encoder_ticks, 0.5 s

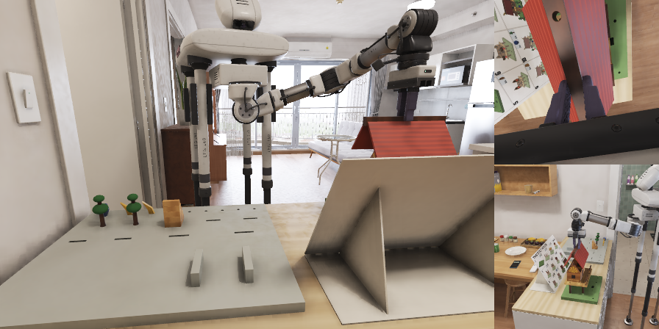R joints -74 107 78 82 -105 -104 94, 716 282 315, 0 0 -100, -96 27 0, 18. Torso joints 681. Base. Camera 1195 -348 344, -91 34 -23, 35 94 -1
1208,3263,2934,2979,849,866,3114,18,681,0,0,2048

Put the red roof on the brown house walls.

1205,3243,2956,2977,872,889,3130,0,680,0,0,2048
